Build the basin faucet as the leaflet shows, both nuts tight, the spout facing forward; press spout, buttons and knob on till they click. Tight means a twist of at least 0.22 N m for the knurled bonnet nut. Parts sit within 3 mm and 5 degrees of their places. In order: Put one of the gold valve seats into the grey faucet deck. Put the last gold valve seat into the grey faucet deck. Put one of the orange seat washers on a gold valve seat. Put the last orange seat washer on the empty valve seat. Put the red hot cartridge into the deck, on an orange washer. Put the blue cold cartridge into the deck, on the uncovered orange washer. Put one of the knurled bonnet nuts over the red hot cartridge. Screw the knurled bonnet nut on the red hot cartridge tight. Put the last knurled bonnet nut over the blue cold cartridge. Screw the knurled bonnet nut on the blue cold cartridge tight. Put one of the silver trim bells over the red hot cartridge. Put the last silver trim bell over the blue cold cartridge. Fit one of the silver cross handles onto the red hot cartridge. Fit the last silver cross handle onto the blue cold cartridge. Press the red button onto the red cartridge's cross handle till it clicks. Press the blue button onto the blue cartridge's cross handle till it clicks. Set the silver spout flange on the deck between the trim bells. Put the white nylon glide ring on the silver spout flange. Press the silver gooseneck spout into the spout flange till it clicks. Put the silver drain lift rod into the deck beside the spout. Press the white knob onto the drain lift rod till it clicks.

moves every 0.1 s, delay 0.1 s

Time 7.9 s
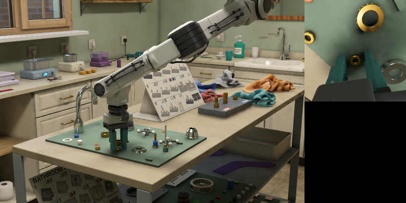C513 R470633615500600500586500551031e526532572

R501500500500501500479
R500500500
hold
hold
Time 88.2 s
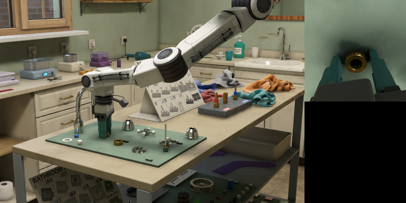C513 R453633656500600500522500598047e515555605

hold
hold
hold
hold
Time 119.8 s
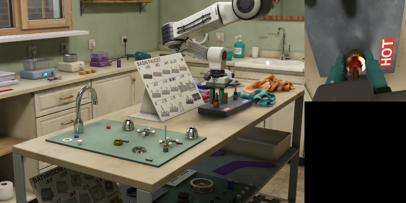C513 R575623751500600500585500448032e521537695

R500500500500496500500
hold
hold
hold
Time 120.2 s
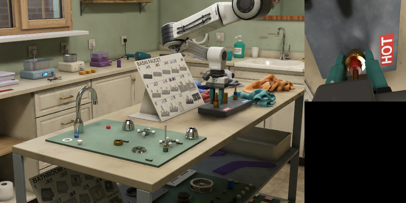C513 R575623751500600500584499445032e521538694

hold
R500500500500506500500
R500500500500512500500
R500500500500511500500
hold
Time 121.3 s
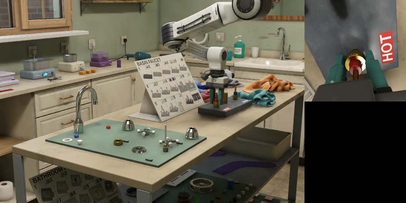C513 R575623751500600500578499437038e521538695

hold
hold
hold
R500489500e498492502
R500478500e495485502
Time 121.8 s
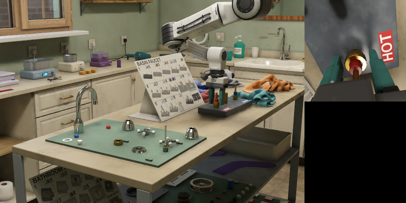C513 R575623751500600500577499436044e521538695

R500467500e493480502
R500462499500500500503e492479500
R496464494e489480495
R490472488
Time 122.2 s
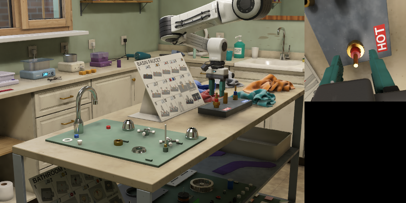C513 R575611751500600500577500436044e518530695

R481481478499498500500
R473486469500497500500
R468492462500496500500e472490458
R466496460499495500500e474491455
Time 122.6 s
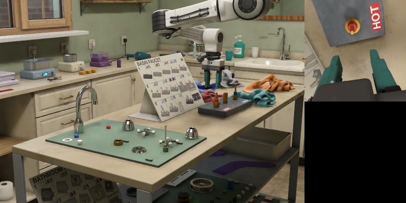C513 R567601742500600500578500438047e510524685

R465499460499495500500e477493452
R465501460500495500500e480494449
R465502460500495500500e483494447
R465502460499495500500e487493448
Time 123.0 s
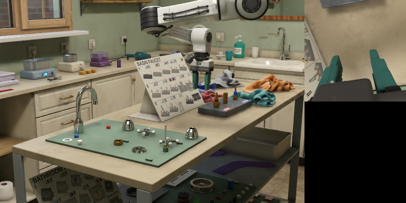C513 R552600725500600500583500444047e499521664

R466503460499495500500e490493446
R466503460500495500500e494493445
R465504459500495500500e498493445
R465505460500495500500e501491446
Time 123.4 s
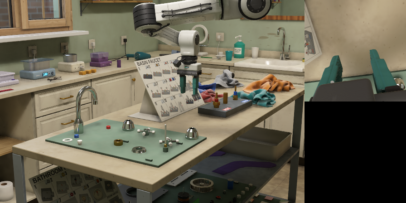C513 R537602707501600500587500450047e495518640

R465505460500495500500
R465505460499495501500
R466506460499494500500
R466506460500494500500
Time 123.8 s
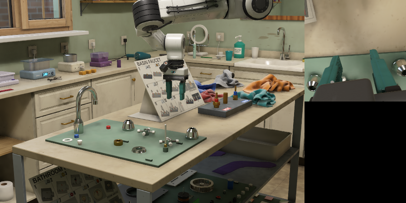C513 R522604689500600500590500457047e497514617

R465506460500495500500e514491457
R465506460500495501500e518500457
R465507460500495501500e525519454
R466508460500495500500e527523457
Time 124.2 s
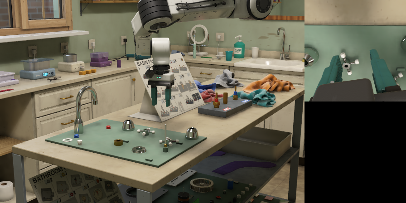C513 R507607672500600500594500465047e503513597

R466508460500495500500
R466508461500495501500
R465508460500495501500
R466508460500495500500
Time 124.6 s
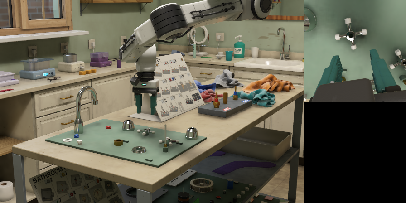C513 R492610655500600500596500472047e514519582

R466509460500494500500
R466510461499494501500e508502491
R466510461499495501500e506503494
R466510461500495500500e505506496
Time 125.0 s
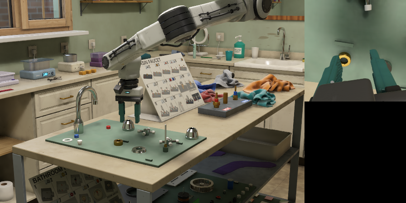C513 R477615637500600500598500480047e519520576

R466511461500495500500
R467512462500495501500
R471510466500496501500
R476507471500497501500
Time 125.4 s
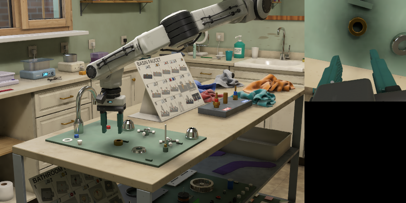C513 R462619620500600500599500487047e521524575

R481504479499498501500
R487503486
R494501493500499500500
hold
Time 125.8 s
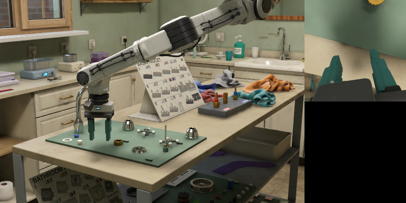C513 R454622610500600500600500491047e520528577

hold
hold
B499497500
B495487500
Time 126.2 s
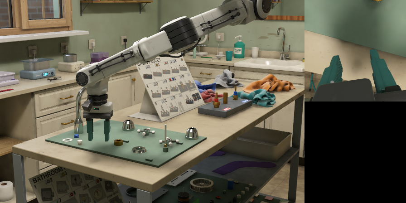C513 R453622610500600500600500491047e520528577

B490475500
B487466500
B485462499
B485462499
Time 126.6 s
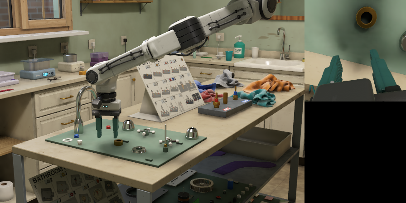C513 R461622621500600500600500491047e527528585

R500499500 B487466500
Re498496501 B490476500
B495489500
hold
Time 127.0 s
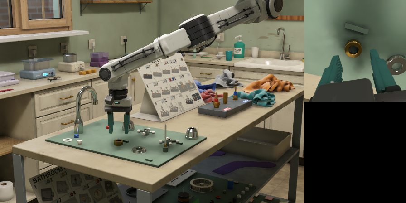C513 R469622632500600500600500491047e536528598

hold
hold
hold
hold
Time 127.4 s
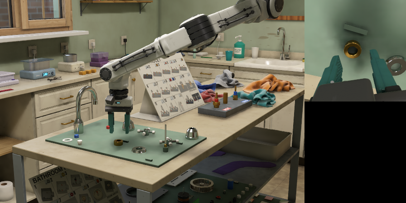C513 R470622632500600500600500491047e536527599

hold
R499506500
R498513500
R498516501
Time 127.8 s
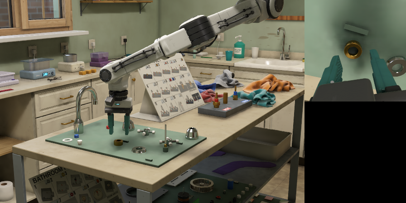C513 R469624632500600500600500491047e536528599

R498515501
R498511501
R499507500
R500507500
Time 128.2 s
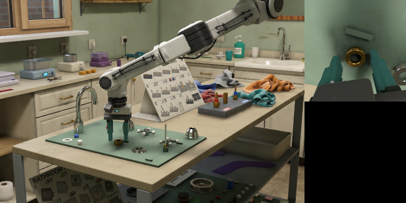C513 R468630632500600500600500491047e535533602

R500508500
R500506500
R501504500
hold
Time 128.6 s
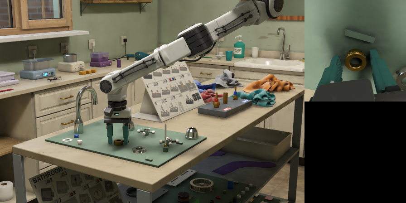C513 R468632632500600500600500491047e535535603

hold
R500499500500500500474
hold
hold
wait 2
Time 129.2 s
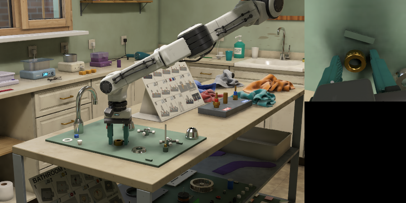C513 R468633632500600500600500491043e535535603

hold
R500500500
hold
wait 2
R501491501
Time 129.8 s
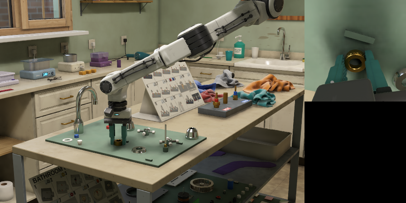C513 R468633632500600500600500491033e535535603

R503482503500499500500
R510476511500497500500e500479490
R518475521500495500500e501477489
R526477532500491500500e503481490
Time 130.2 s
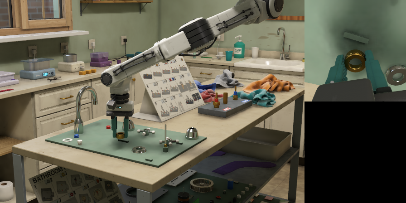C513 R471625635500600500600500494033e536530600

R532481538500488500500e501485494
R535485541500485499500e498487498
R535488541501483499500e496492502
R536489542501482499500e495494504
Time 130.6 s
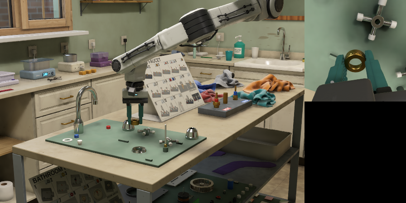C513 R485618652499600500599501514033e536523597

R536489542500482499500
R536491542500482499500
R535491542500482500500
R536491542500481500500e487502517
